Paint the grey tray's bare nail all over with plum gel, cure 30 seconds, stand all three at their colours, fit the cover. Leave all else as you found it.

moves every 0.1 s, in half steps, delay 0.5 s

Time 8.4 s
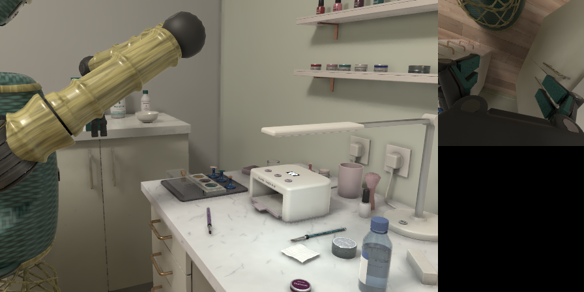C513 R390564579500600500453500588112e477482500

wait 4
Re500494503
hold
Re502492504
Re502492507
R500502500e502488507
Re502488507
Re502486507
Re502484507
Re502484507
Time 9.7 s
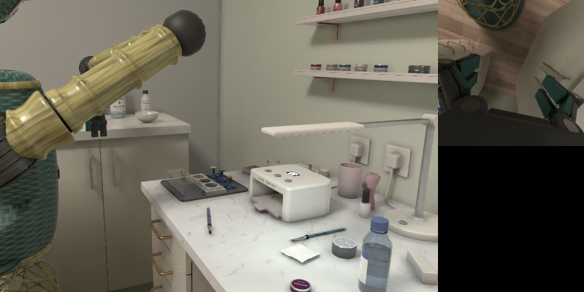C513 R390563579500600500453500588112e477481501

Re500484508
Re502482510
Re502482510
Re501480511
Re501480511
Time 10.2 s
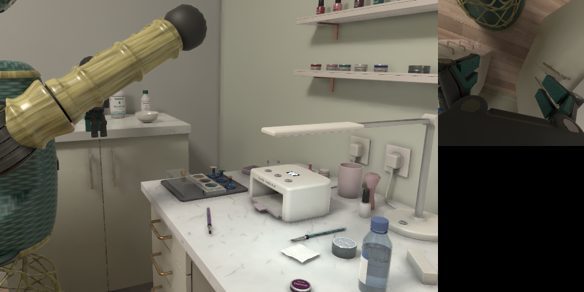C513 R390564579500600500453500588112e478477503

R499500501e501478514
Re501478514
Re501476514
Re502476513
Re501476514
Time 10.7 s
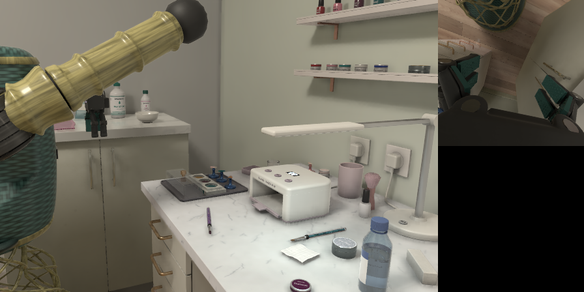C513 R390564579500600500453500588112e478473505

Re501476514
R500500500e499476516
Re499476516
Re499476516
R500500500e499476516
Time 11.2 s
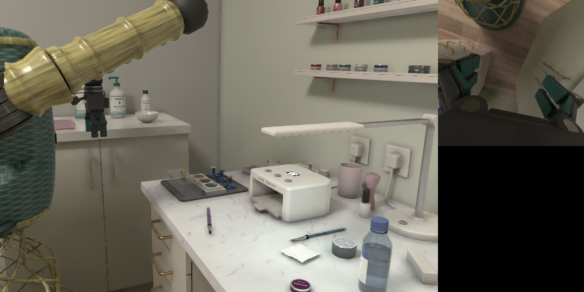C513 R390564579500600500453500588112e478466509

Re499476516
Re498476517
Re496476516
Re498478514
Re498480514
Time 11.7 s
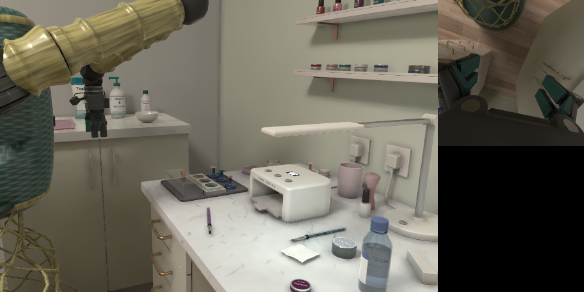C513 R390564579500600500452500588112e479460513

R500500500e498480514
Re498480514
Re498480514
Re496480516
Re496480516
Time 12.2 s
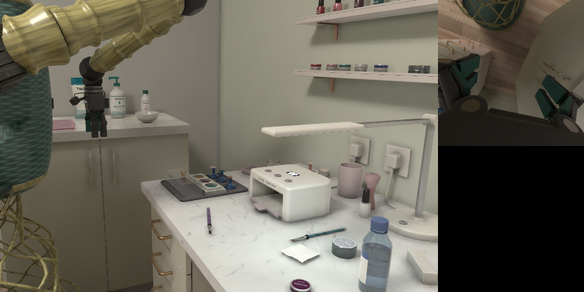C513 R390564579500600500452500588112e478454517

Re496480516
Re496480516
Re496482516
Re495480514
Re496482513
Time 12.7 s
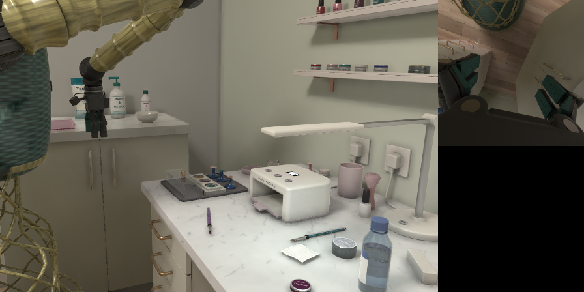C513 R390564579500600500452500588112e478448521

Re496484513
Re495484514
Re496484513
Re496486510
R500498500e496486510
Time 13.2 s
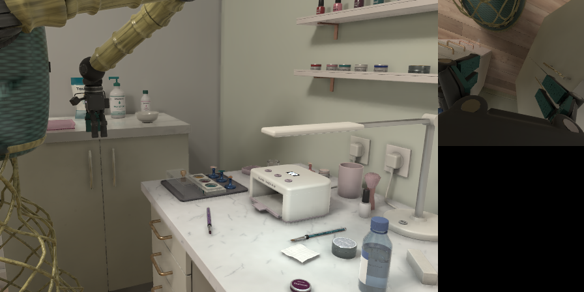C513 R390564579500600500452500588112e477443525

Re498488509
Re496490507
Re496492507
Re496490507
Re497490506
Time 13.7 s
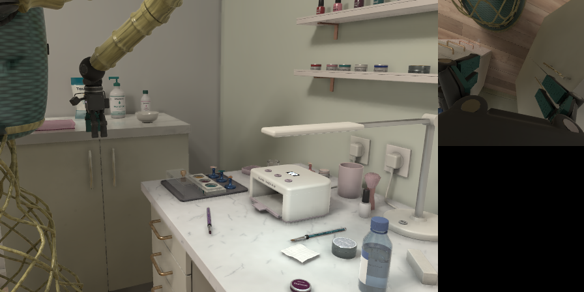C513 R390564579500600500452500588112e476439528

Re497494506
hold
Re497494503
Re497496503
R501496501e497494503
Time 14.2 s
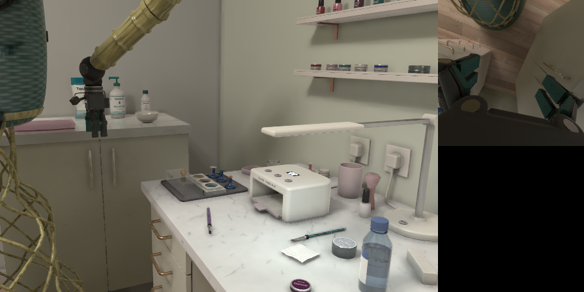C513 R390564579500600500452500588112e475436531

hold
Re499498501
hold
hold
hold
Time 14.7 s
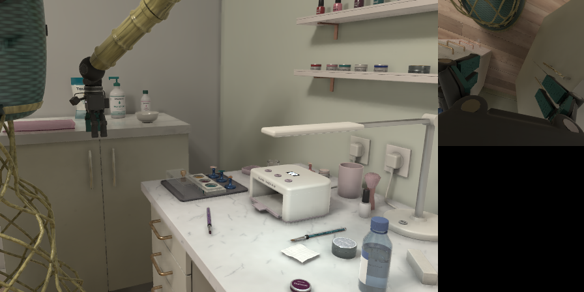C513 R390564579500600500452500588112e474435532

R501498499
R519498491
R540498483500502500500
R568496473
R587496463500502500500
R599496457
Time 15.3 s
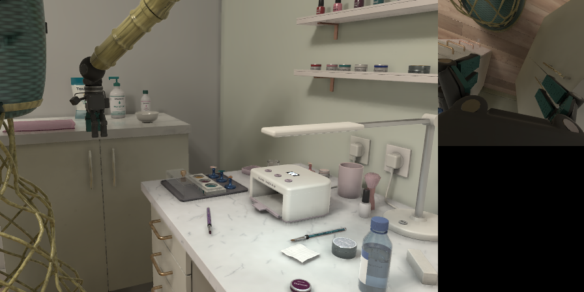C513 R390564579500600500452500588112e474434532

R600496456500502500500
R601496457
R603496458499502499500
R601496457499502499500
R600496459500502500500
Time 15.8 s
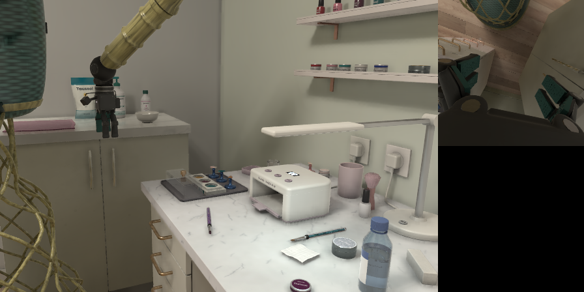C513 R403563573500600500453500589112e482431522

R603496458500504500500
R601496457
R601496457e530488416
R603496458499502499500e529490415
R601496457
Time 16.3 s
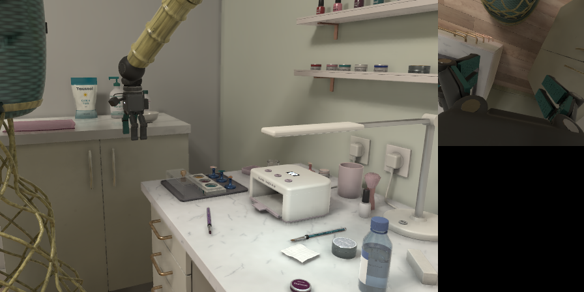C513 R431562562500600500455500589112e496425500

R601496457500502497500
R597496459501502499500
R594496462500502500500
R578496468
R553496478499502499500
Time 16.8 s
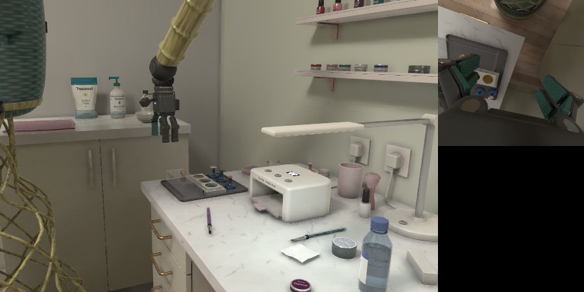C513 R458561550500600500457500590112e505421477

R528498490
hold
hold
hold
hold
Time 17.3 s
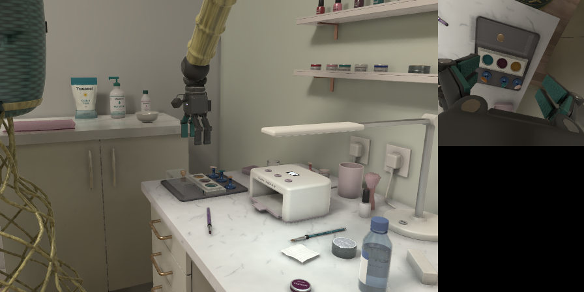C513 R483560540500600501458499591112e509419457

R509506484500500500496
R521512465500500500487
R534522442
R546526426500500500489
R554532414
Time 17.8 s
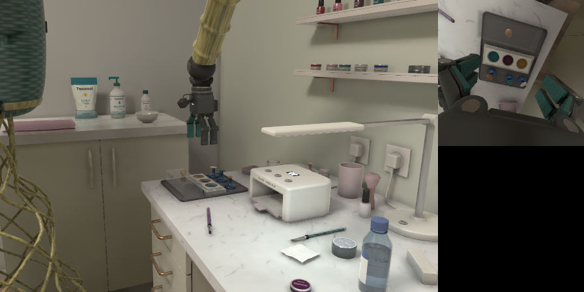C513 R487560538500600500459500591112e509419455

R554532414500500500490
R553532413
R553530413500500500490
R554530414
R555532412499500499491e495520425
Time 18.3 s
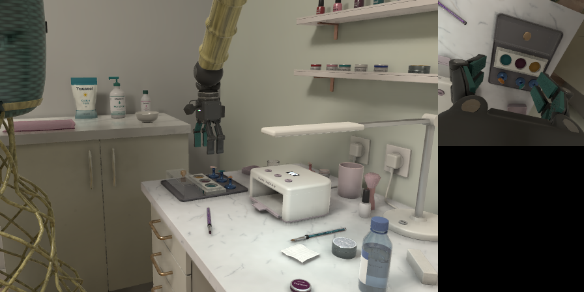C513 R494565527500600500459500591090e510420445

R553532415
R549530420499500499495
R539522436
R528514455
R515506478
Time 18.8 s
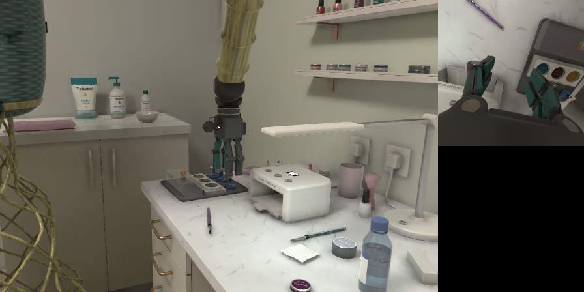C513 R508573503500600501458499591071e510424425

hold
R499500501500500500500
hold
hold
hold
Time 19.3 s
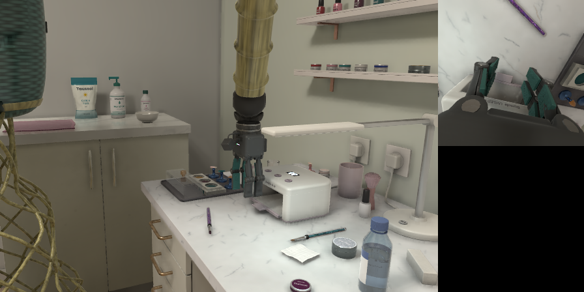C513 R520580485500600500458500591057e509429410

hold
R499498501
hold
R499498501
hold
hold
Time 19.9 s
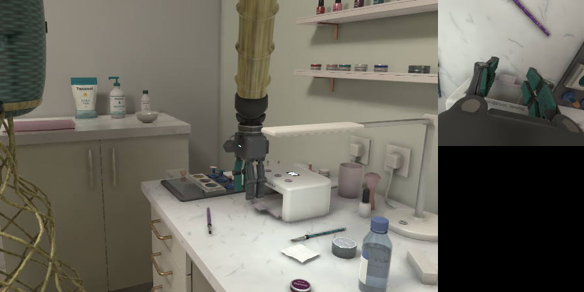C513 R520581484500600500458500591057e508429409

R504510504497500506500
R510522507496500510500
R515536508495500512500
R515540508495500512500
R509538505496500507500
R503530503
R499514501500500500500
hold
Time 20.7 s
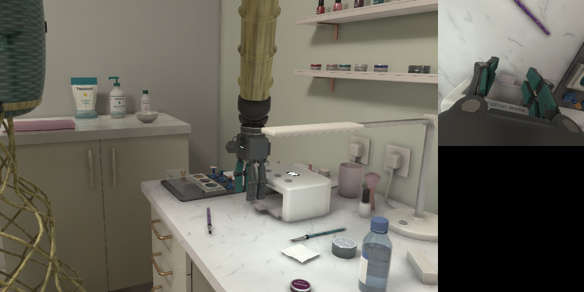C513 R521583484496600499458500591057e509431411

R500498500
R500500500500500500479
hold
hold
hold
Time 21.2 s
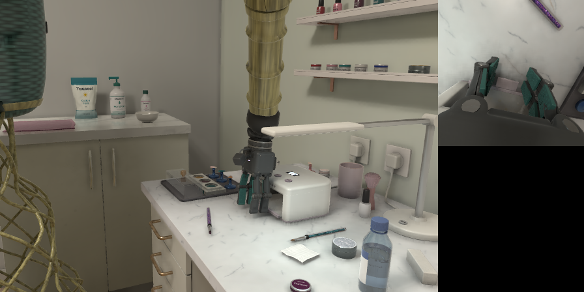C513 R523591485490599496458500591057e511439416

hold
R499498501500500500491
hold
hold
R484498494
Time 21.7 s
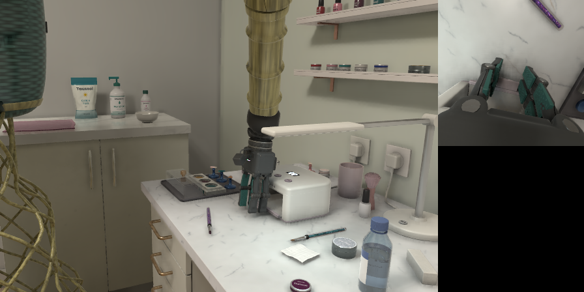C513 R524591485490599496458500591043e511439416

R467498486
R454498480
R449498478
R448498477
R448500477
R448500477
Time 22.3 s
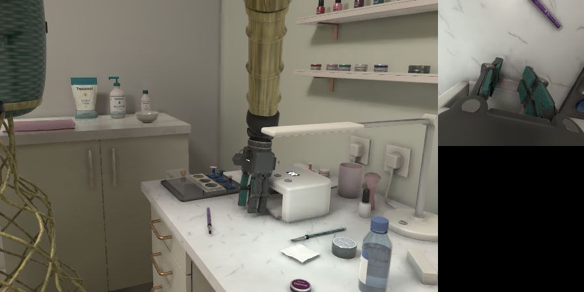C513 R522591485491599496459500591043e511439416

R449500478
R458500481
R471500487
R484500494
hold
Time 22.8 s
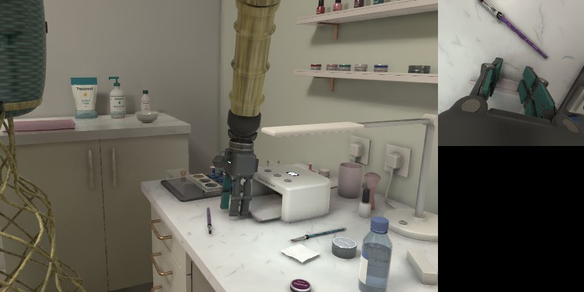C513 R510591479491600496458500591043e510436412

hold
hold
hold
hold
hold
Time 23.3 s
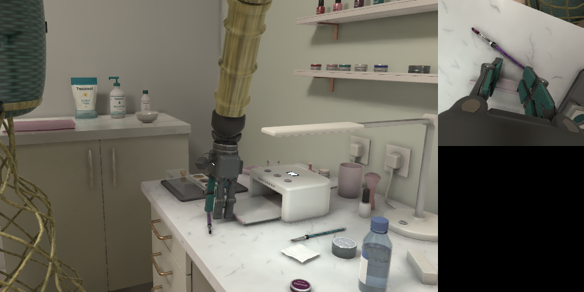C513 R501591475491600496458500591043e509435409

R499500501500500500512
hold
hold
hold
hold
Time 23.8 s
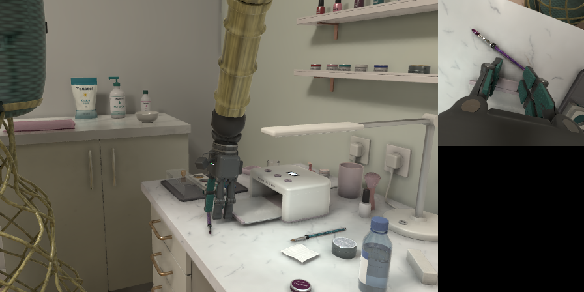C513 R500591475490599496458500591043e509435409

hold
R500478500
R500456500
R499438504500504500500
R498436509500510500500
R497448521499526499500
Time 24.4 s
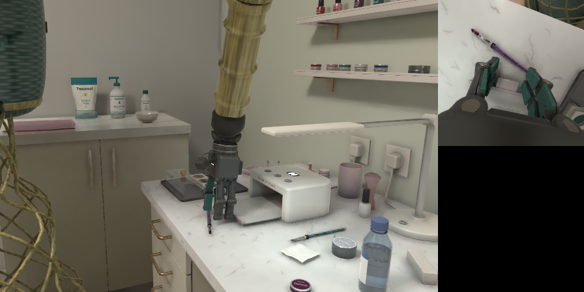C513 R500591475490599496458500591056e509435409

R493468537499544499500
R495486550499558499500
R494496554500564500500
R493500553500566500500
R494500554500566497500e510514528
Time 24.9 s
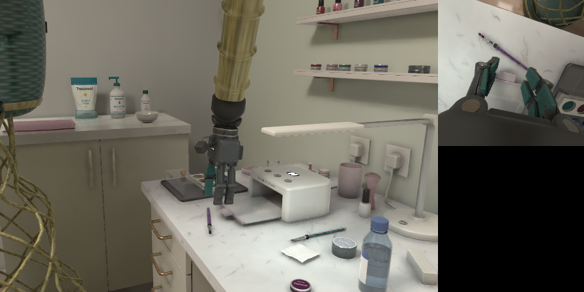C513 R500580476491600496462500592055e507427405

R494502554500566497500
R494502554500566497500
R494500554499566499500
R494500554500568500500
R494500554501568499500
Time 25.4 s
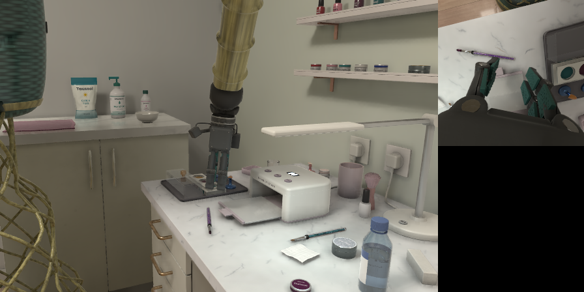C513 R499576488491600500513501599055e508426411

R493500553500566497500
R493500553500566497500e506518535
R494500554500566497500e506522532
R494500554499568499500
R493502553500568500496
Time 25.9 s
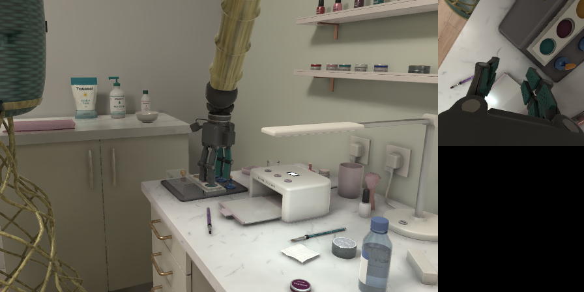C513 R498576502494600504568502573055e511429420

R494502554500566500500
R494500554500566500496
R493500553499568501500
R493500553499568501497
R495502553499566501500
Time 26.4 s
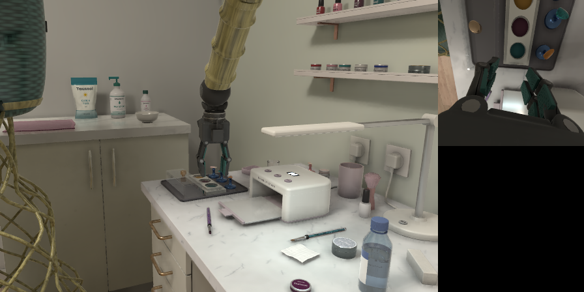C513 R496576517498600505598501519055e513434430

R494500554499566501496e500524538
R493500553499566501500
R493500553500566500497
R494500554500568500500
R493502553499568501497
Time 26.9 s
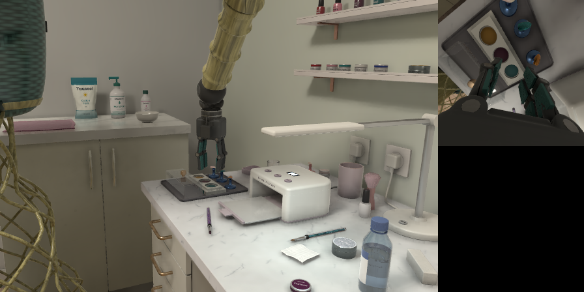C513 R495577531501600504591501458045e513439441

R493500556500568503500
R494500554499566501497
R492500550499564501500
R494500548500562500500e496520534
R493500540500550500500
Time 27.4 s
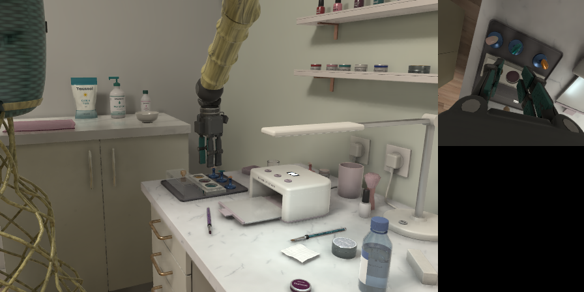C513 R493577545501600502549501413038e513444453

R496500529500536500500
R498500514500520500500
R499500504
hold
R500500500
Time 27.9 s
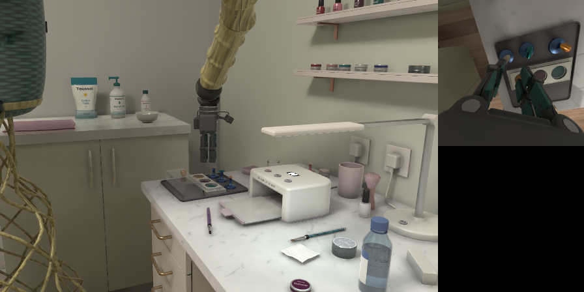C513 R491577559500600500490500400031e511449464

hold
hold
hold
R501510501500506500500
R506520503500512500500
R507530501500514500500
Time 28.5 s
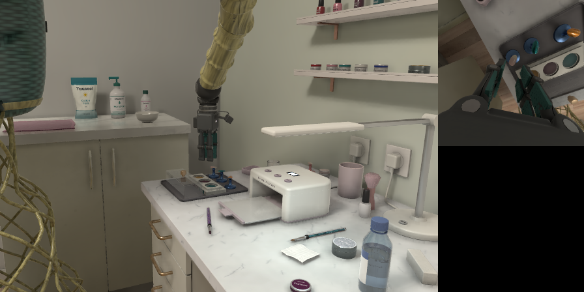C513 R491577563500600500473500404031e511450467

R507532501500514500500
R503532500
R500526500
R500514500
hold
hold
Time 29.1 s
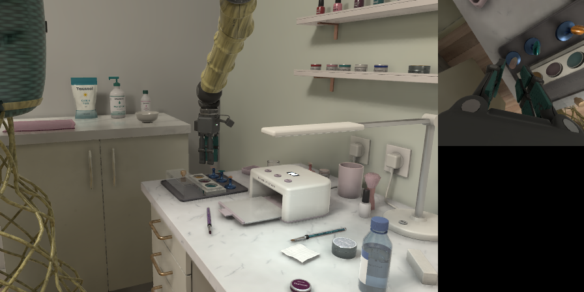C513 R492581563500600500467500406031e511453468

R499500501500500500476
hold
hold
hold
hold
hold
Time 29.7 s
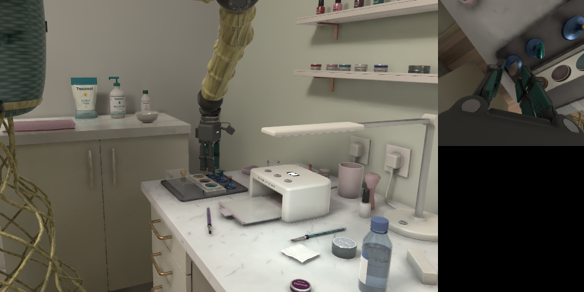C513 R493587563500600500463500407031e510457469

R500498500500500500495
hold
hold
hold
R500478500
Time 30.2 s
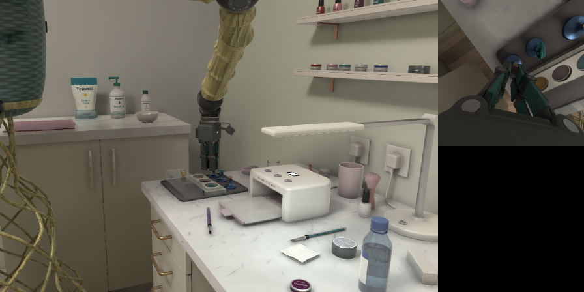C513 R493587564500600500463500407012e510457469

R499456499
R500434497
R501426487500498500500
R508440467500490500500
R513468441500482500500
R517490416499476501500
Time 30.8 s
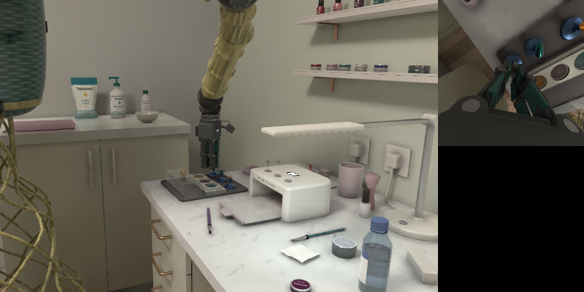C513 R493584564500600500463500407011e510456469

R522498398499472501500
R522500393500472500500
R522500393500472500500e502486399
R523500391499470499500e498490398
R523502391497470500500
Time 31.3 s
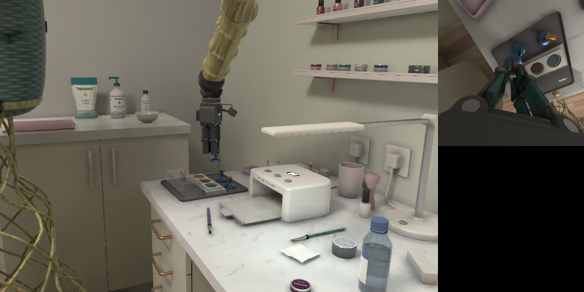C513 R494570554500600500472501404011e512444459

R522502393499470501500
R521500394500472500500
R522500393499470499500
R523502391497470500500
R523502394499472501500
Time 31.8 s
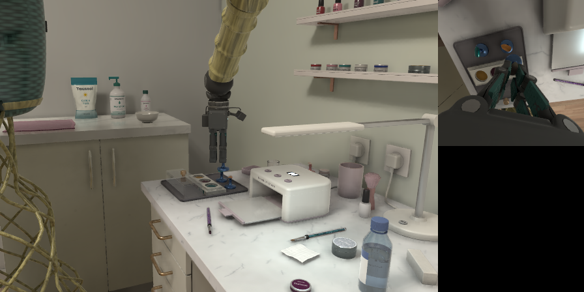C513 R500570525500600500499500400011e513440433

R522504398500472500500
R516518417499476499500e475508426
R510536441499484499500e487520461
R506546470497492500500
R502544491
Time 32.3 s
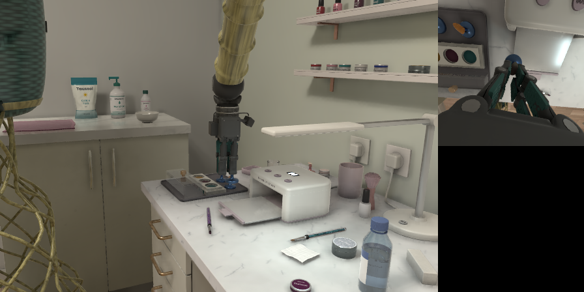C513 R506571496500600500527500404011e509437406

R500528500
R500508500501500499500
hold
R497498500
hold
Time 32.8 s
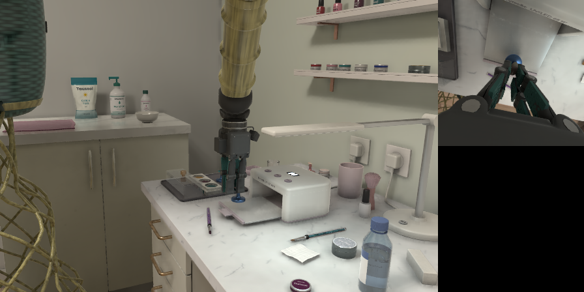C513 R510579480499600500542500409011e504439391

hold
hold
hold
R503508500500498500500
R507516501500494500500
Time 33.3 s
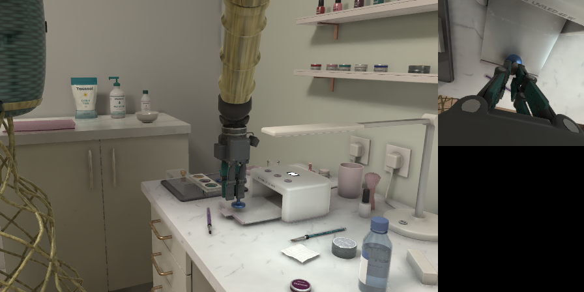C513 R510581479500600500542500409011e504441392

R506518500
R503514500
hold
hold
hold
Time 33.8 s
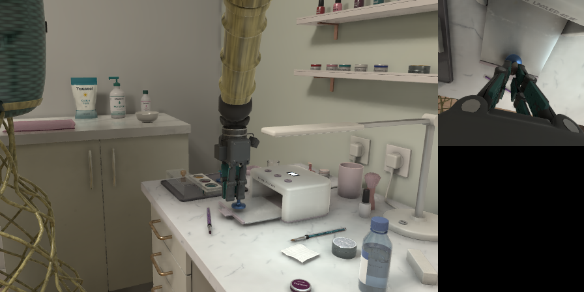C513 R510582479500600500543500410011e505441393

R499502499500500500520
hold
hold
hold
hold
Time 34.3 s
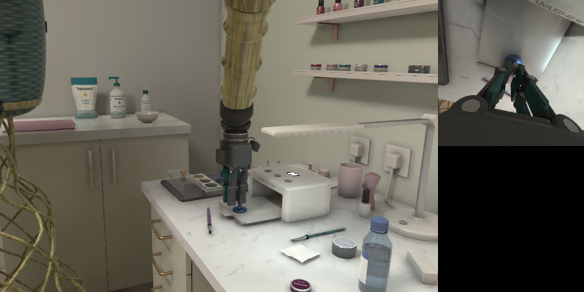C513 R511585479500600500544500410011e505442394

hold
R499478501
R499454501
R501432501500496500500
R504422498499490501500
R515430495499474501500e483466468
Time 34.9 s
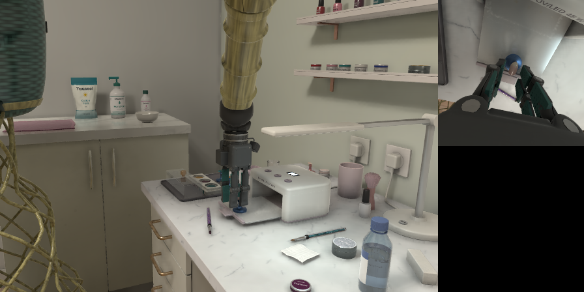C513 R511585479500600500544500410032e505443394

R525450490500456503500
R533472484502442504500
R537490483500434506500
R540498483500432506500
R539498484502432504500
